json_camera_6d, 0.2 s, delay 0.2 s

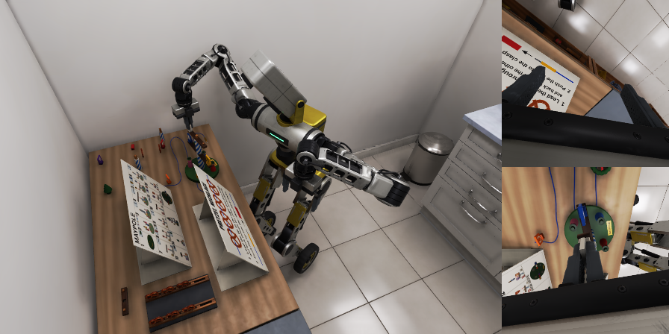R -283 -189 1448, 2 71 70, 82 -41 39, 5. L 164 103 1060, 0 70 72, 72 49 -48, 110. Base. Camera 1147, -1 -70 -72
{"right": {"position": [-0.283, -0.189, 1.448], "rotation": [-0.566, -0.569, 0.597, 0.824, -0.410, 0.390], "gripper": 0.005}, "left": {"position": [0.164, 0.103, 1.060], "rotation": [0.690, -0.521, 0.503, 0.724, 0.492, -0.483], "gripper": 0.110}, "base": [0.000, 0.000, 0.000]}

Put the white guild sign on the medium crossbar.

{"right": {"position": [-0.283, -0.189, 1.448], "rotation": [-0.565, -0.568, 0.598, 0.824, -0.416, 0.384], "gripper": 0.020}, "left": {"position": [0.165, 0.103, 1.060], "rotation": [0.690, -0.521, 0.503, 0.724, 0.492, -0.483], "gripper": 0.110}, "base": [0.000, 0.000, 0.000]}
